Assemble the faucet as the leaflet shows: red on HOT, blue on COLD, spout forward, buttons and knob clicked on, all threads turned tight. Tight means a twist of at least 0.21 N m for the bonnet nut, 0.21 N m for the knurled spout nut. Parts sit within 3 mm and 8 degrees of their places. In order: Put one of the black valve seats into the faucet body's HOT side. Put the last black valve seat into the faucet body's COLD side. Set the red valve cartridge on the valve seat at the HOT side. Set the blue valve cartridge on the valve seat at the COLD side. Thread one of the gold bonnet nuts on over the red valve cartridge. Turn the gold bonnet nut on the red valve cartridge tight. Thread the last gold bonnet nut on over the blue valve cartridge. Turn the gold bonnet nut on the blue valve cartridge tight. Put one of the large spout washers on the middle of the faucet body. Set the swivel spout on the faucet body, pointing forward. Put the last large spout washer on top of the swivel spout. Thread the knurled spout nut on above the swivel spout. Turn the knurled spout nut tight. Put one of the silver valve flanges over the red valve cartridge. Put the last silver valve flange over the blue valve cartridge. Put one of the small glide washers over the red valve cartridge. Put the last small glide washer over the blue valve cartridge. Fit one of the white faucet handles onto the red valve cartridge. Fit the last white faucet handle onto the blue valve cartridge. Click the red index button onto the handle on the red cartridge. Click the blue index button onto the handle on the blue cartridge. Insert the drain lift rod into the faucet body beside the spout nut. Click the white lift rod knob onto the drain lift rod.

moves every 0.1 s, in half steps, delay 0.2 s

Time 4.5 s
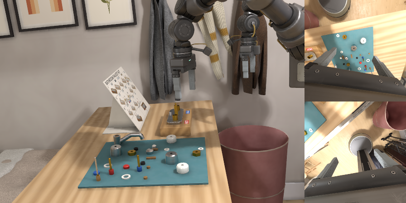C516 R599581612500600500549500587110e612491669 L523576536500600500451500413110e564487492

hold
R500496500 L500494500
R500482500e500482500 L500482500e500482500
R500466500e500466500 L500466500e500466500
R502450500e502452500 L502450502e500452500
R502446500e504450502 L502444500e504450502
R502450502e504452502 L502448500e502452500
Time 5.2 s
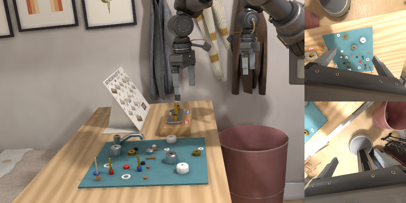C516 R599575611500600500549500587110e612485669 L523570536500600500451500413110e564481492

R500454502e500454500 L500454500e500454500
R500454500e500454500 L500456502e498454500
R498454500e500454500 L498456500e500454500
R500456500e500456500 L500456500e500456500
R502466500e496464500 L502464500e496462498
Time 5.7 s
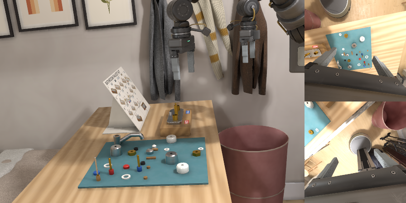C516 R599564612500600500549500587110e613476669 L523559536500600500451500413110e564471492

R502480500e494476499 L502478500e496474498
hold
hold
hold
hold
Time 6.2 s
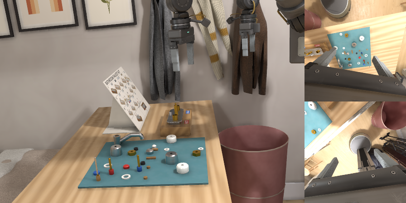C516 R599558612500600500549500587110e612468669 L524553536500600500451500413110e564463492

L502498502
B500500502
B500500513
B500500531
L500500494 B500500549
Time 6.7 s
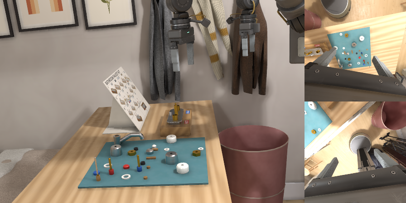C516 R599558611500600500548500588110e611468668 L524553534500600500452500412110e565463490

R500498492 B500500560
B500500562
B500500557
B500500544
B500500525
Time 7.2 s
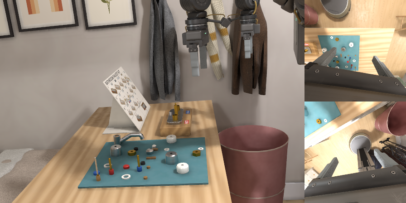C516 R595558596500600500531500595110e599468657 L536553507500600500469500405110e581463474

B503500507
R499502508 L498498510 B513500495
B528500489
L489504504 B541499486
B552499482
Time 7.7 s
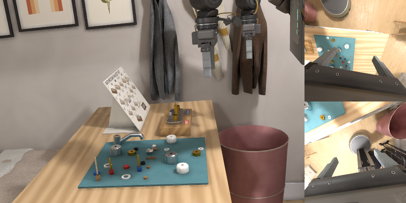C516 R592558594499600500527500596110e588468653 L537552502499600500474500404110e585463469

B559499480
B562499480
R502498504 L502498504 B561499479
B556499481
R506498501 L506496501 B547499484
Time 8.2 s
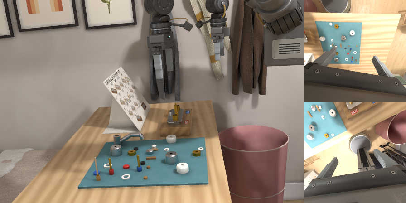C516 R561559609500600500533500594110e565468668 L499553521500600500467500406110e548463485

B535499488
B521500494
hold
hold
hold
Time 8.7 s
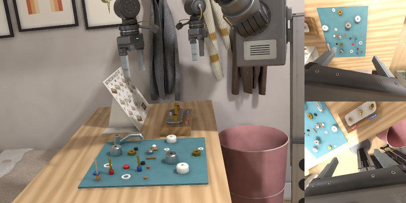C516 R546559618501600500537500593110e553468676 L481553533501600500463500407110e529463494

hold
hold
hold
L496502502
hold
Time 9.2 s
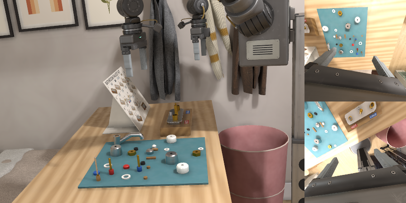C516 R548558617500600500537500593110e553468676 L483553531500600500463500407110e529463494

hold
hold
hold
hold
L498502498
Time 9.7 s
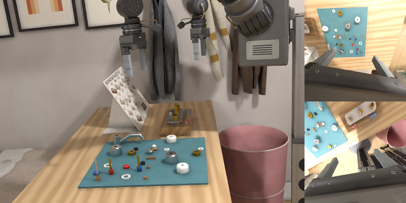C516 R548558617500600500537500593110e553468676 L483553531500600500463500407110e529463494

L503502490502500500500
L507502482504498500500
L509504472506498498500e517510475
L510510466508498498500e522512467
L512514463510498499500e526518459
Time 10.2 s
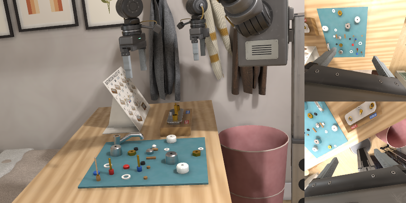C516 R548558617500600500537500593110e553468676 L484554528500600502464502407110e531465490

L514518461512498499500e531526452
L518524457516498497500e535534448
L522532459518500497500e535542446
L528540461520502497500e537550442
L530548470522504497500e535560442
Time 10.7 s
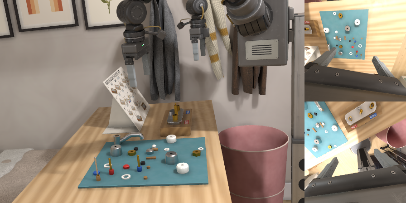C516 R548558617500600500537500593110e553468676 L487558519502599513466513407110e537470481

L529554481524504497500e533570444
L530562494528508497500e529580449
L532570508530510498500e526588453
L531574524532514498500e516598461
L530576544534518500500e505604472
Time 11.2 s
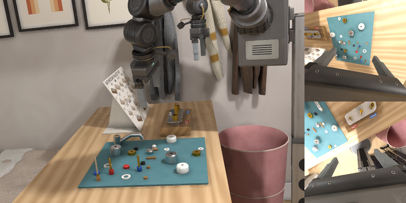C516 R548558617500600500537500593110e553468676 L494571514505594534462533414110e546486467

L527576561534524502500e495608482
L526576581534528502500e480612495
L525570599536532504500e470610506
L526564616536536506500e457606518
L526554624534540508500e448596533
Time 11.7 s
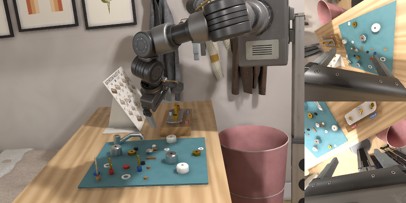C516 R548558617500600500537500593110e553468676 L501590528514580558447556436110e546512460

L521542631531544512500e433584549
L521536627527546513500e429570558
L518526623523546517500e424554566
L512520613517544521500e422534570
L507516602513544525500e420516576
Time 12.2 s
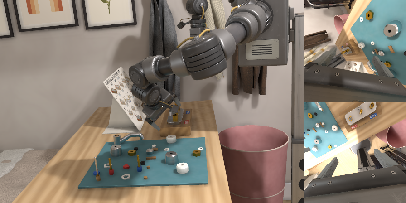C516 R548558617500600500537500593110e553468676 L507602559532564569425563477110e532535470

L500512586507544526500e424500578
L492508576503544528500e428486580
L487506561500542530500e432472579
L479504549496540534500e438458575
L472504533492540536500e446448571
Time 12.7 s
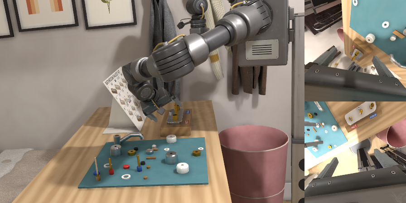C516 R548558617500600500537500593110e553468676 L507606583544568558411543517110e509537493

L465502518490540540500e455440566
L460498502488542541500e461436560
L451494487486542541500e467430554
L445492473484542541500e478430545
L440486465482542541500e484428541
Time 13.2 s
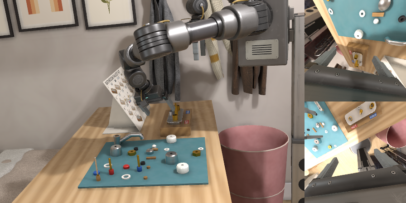C516 R548559617500600500537500593110e553468676 L499606587537584539412518544110e500526506

L442482457480540539500e490436532
L444478455480536535500e495442526
L446476453480534531500e499446518
L450474457483530527500e501452518
L456474462483526523500e501460516
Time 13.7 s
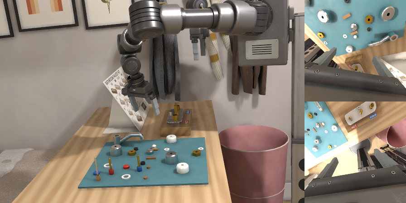C516 R548558617500600500537500593110e553468676 L483602577514598514431500573110e496507516

L466476466485522517500e501468514
L473482473487516513500e501476512
L481486481491512510500e502482508
L489492489496506506500
L496496496498502502500
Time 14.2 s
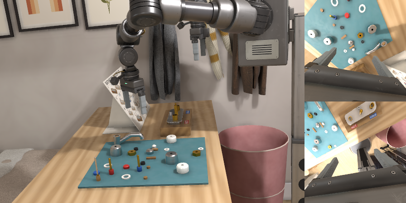C516 R548559617500600500537500593110e553468676 L475597569502600502445500583110e497500518

hold
hold
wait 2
R503498510500504500500 L497524512
R507498522500508500500 L495554522
R510496545500514500500 L492590538
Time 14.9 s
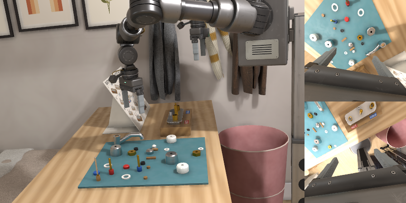C516 R548558617500600500537500593110e553468676 L474596568500600500446500584110e497499519

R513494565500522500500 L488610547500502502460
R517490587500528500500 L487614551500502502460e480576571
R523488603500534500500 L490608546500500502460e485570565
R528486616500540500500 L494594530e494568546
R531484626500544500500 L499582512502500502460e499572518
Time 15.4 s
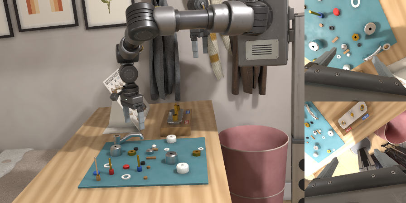C516 R551557632500600500552500585110e558467693 L471620578500600500447501585102e491516534

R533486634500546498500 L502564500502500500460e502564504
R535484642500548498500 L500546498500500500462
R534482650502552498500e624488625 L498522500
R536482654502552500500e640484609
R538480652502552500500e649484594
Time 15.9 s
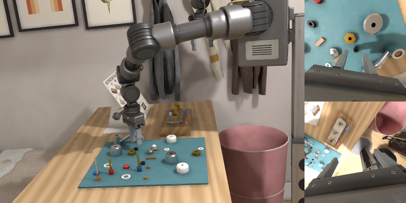C516 R558553661500600499578501562110e572468720 L471636580501600500447500585037e491528538

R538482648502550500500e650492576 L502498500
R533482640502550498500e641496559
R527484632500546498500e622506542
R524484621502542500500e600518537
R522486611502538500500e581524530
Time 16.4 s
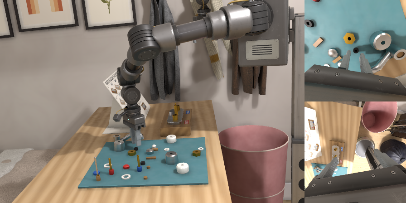C516 R568549701500600499598500518110e614466745 L471637581500600500447500585028e491529538

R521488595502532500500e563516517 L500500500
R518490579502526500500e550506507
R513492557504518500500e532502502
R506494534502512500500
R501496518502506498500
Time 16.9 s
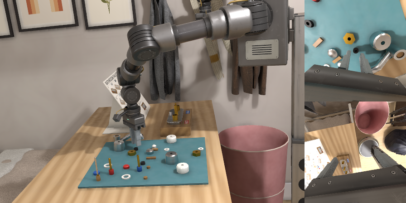C516 R573547724500600499600500492110e629470749 L471638581500600500447500585028e491529538

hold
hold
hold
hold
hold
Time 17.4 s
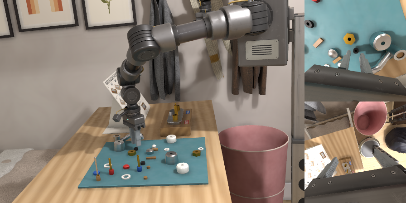C516 R573546729501600500599499486110e631471750 L471638581500600500447500585028e491529538

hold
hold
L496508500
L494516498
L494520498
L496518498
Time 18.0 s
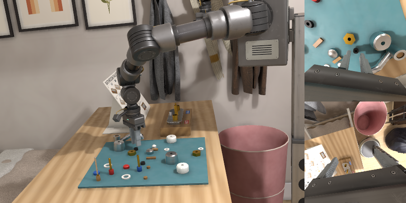C516 R573546729500600500599500486110e631471750 L470638581500600500447500585028e491530539

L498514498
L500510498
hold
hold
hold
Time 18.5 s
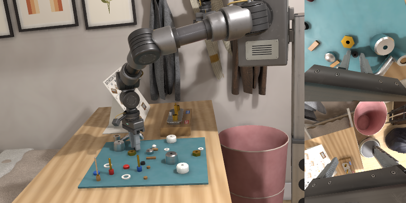C516 R573546729500600500599500486110e631471750 L470642580500600500447500585028e492532539

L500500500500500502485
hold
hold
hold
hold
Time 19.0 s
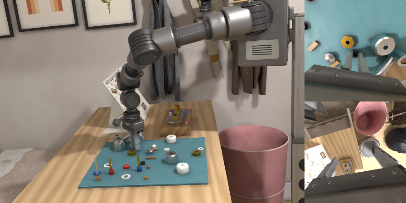C516 R573546729500600500599500486110e631471750 L470642580499600500447500585017e492532539

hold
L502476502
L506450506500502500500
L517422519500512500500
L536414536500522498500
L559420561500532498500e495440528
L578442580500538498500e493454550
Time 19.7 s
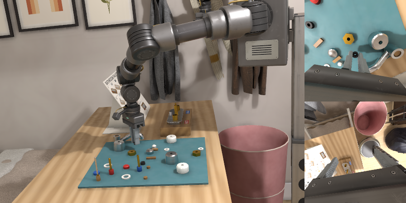C516 R573546729501600500599499486110e631471750 L471634582499600500449500586017e491527537

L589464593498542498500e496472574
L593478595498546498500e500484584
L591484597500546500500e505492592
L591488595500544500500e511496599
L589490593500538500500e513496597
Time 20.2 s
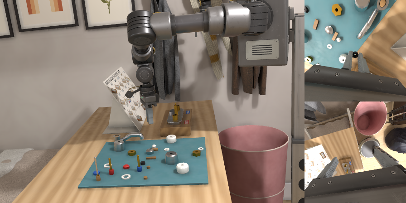C516 R574546729500600500599499486110e631471750 L489620601500600500479500598017e490517550

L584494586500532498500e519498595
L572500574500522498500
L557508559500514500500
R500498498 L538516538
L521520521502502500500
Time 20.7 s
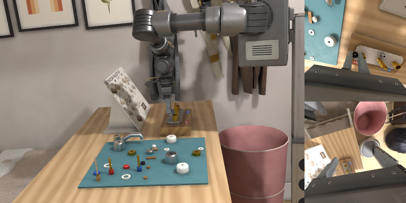C516 R574546729500600500599500486110e631471750 L510618623500600500510500599017e494516574

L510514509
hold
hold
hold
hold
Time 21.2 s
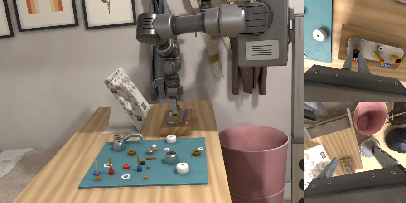C516 R573546728500600500599500486110e631471749 L516622629500600500513500599017e497520581

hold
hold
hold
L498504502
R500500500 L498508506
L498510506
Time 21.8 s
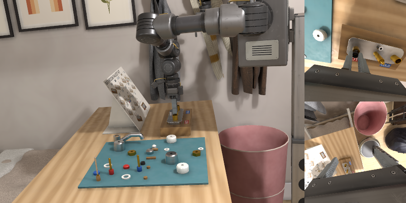C516 R574546729500600500599500486110e631471749 L516622629500600500513500599017e497520581

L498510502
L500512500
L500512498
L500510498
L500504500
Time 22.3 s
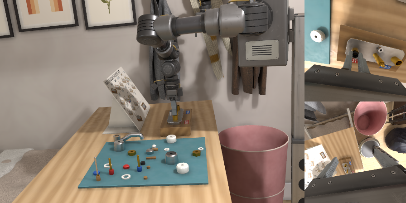C516 R574546729500600500599500486110e631471750 L516624630500600500513500599017e497522582

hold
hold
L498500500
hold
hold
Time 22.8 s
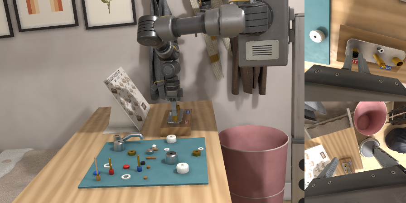C516 R574546729500600500599500486110e631471750 L516625630500600500513500599017e497522582

hold
L500500500500500500510
hold
hold
hold
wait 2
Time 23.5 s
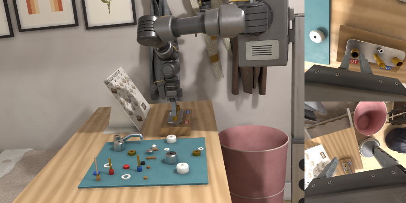C516 R574546729500600500599500486110e631471749 L515625630500600500513500599027e497522582

L498484494
L493470482
L479472449
L462486414
L450504387
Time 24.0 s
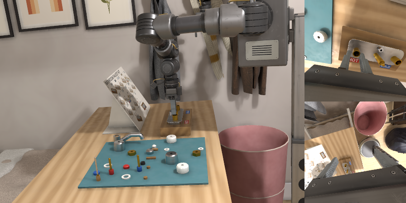C516 R574546729500600500599500486110e631471749 L514621627500600500513500599027e496520580

L443514373e476496377
L443522369e484498375
L443522371
L445520373
Re498500500 L445520371e513524363
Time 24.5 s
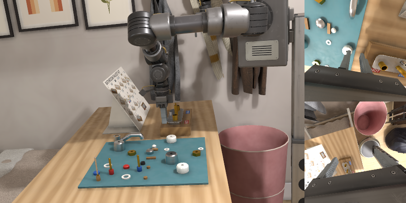C516 R573546728500600500599500486110e631471749 L501623598500600500513500599027e491518553

L445522371
L443524369e531526371
L445524373e534522390
L448526381
L455530398
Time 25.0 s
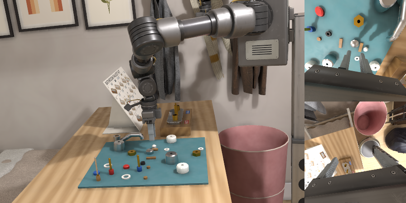C516 R573546728500600500599500486110e631471750 L487629566500600500513500599027e494522520

L464526422
L477530449
L487528471
L495518488
hold
